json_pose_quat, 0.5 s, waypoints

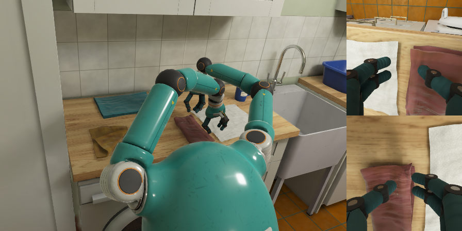R 585 -304 67, 1 11 -99, -2 -99 -11, 23, tips 0 -21 146, 12 19 146, -12 19 147. L 386 -304 73, 12 -27 -95, 5 96 -27, 40, tips 0 29 146, 12 -28 146, -12 -27 146. Camera -460 416 738, 75 -44 -49, -45 -89 10
{"right": {"position": [0.585, -0.304, 0.067], "rotation": [0.055, -0.998, 0.009, -0.003], "gripper": 0.023, "thumb": [0.000, -0.021, 0.146], "index": [0.012, 0.019, 0.146], "middle": [-0.012, 0.019, 0.147]}, "left": {"position": [0.386, -0.304, 0.073], "rotation": [0.065, 0.018, 0.988, -0.137], "gripper": 0.040, "thumb": [0.000, 0.029, 0.146], "index": [0.012, -0.028, 0.146], "middle": [-0.012, -0.027, 0.146]}}

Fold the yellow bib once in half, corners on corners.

{"right": {"position": [0.583, -0.286, 0.070], "rotation": [0.051, -0.999, 0.015, -0.004], "gripper": 0.026, "thumb": [0.000, -0.023, 0.146], "index": [0.012, 0.021, 0.146], "middle": [-0.012, 0.021, 0.147]}, "left": {"position": [0.385, -0.288, 0.077], "rotation": [0.061, 0.035, 0.989, -0.132], "gripper": 0.048, "thumb": [0.000, 0.034, 0.146], "index": [0.012, -0.033, 0.146], "middle": [-0.012, -0.032, 0.146]}}
